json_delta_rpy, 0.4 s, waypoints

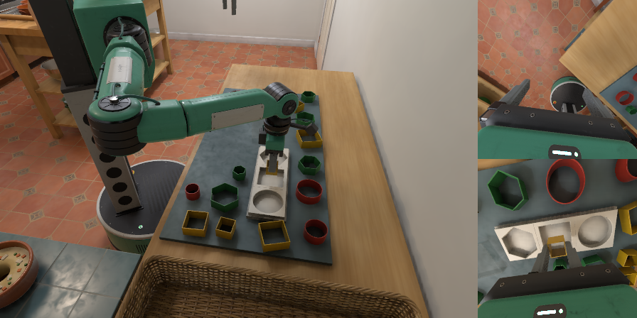R 372 -633 891, -1 0 -100, -52 -85 1, 33. L 602 292 1080, 0 0 -100, 0 -100 0, 110. Base. Camera 42 -1161 1448, 29 69 -66, 92 -39 0

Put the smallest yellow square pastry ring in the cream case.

{"right": {"position": {"x": 0.4, "y": -0.2, "z": -4.9}, "rotation": {"roll": -0.1, "pitch": 0.0, "yaw": 0.0}, "grip": 0.25}, "left": {"position": {"x": 0.0, "y": 0.2, "z": 0.1}, "rotation": {"roll": -0.1, "pitch": 0.0, "yaw": 0.0}}}
